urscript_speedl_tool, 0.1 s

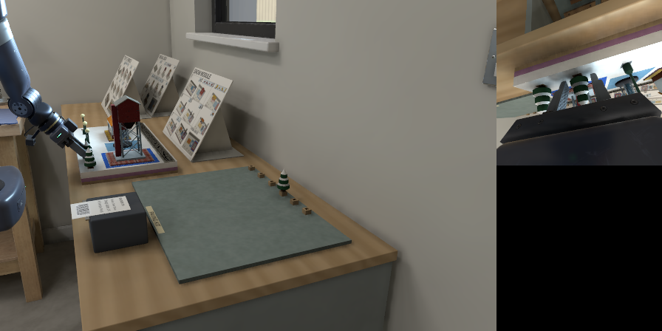R -489 395 1215, 59 76 26, -40 -1 92, 44. Base. Camera 452, 0 33 94, 100 -1 0

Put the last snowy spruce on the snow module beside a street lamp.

speedl(in_tool([-0.002, 0.001, -0.081, 0.00, 0.00, 0.00]), a=5)
rq_move(152)
set_base([0.000, 0.000, 0.00])
